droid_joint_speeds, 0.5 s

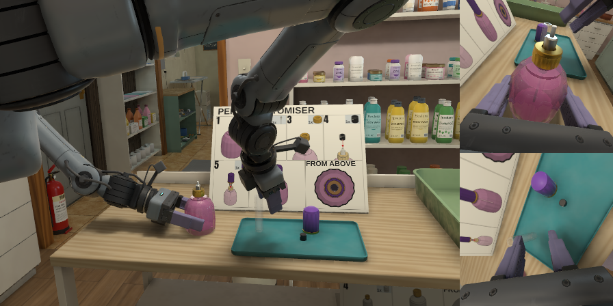R joints 104 28 -126 107 -37 -23 7, 561 -83 104, 51 23 -83, -31 -85 -42, 39. L joints 64 49 -119 101 27 -1 -116, 510 86 35, 57 -76 -31, -80 -60 0, 75. Torso joints 757. Base. Camera -92 -607 420, 69 68 -24, 69 -72 -4

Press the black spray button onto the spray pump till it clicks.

[-0.37, 0.49, -0.01, 0.01, 0.76, -0.21, -2.26, 0.59, 0.00, 0.00, 0.00, 0.00, 0.00, 0.00, 0.00, 0.31, -0.001, 0.000, 0.000, 0.000]
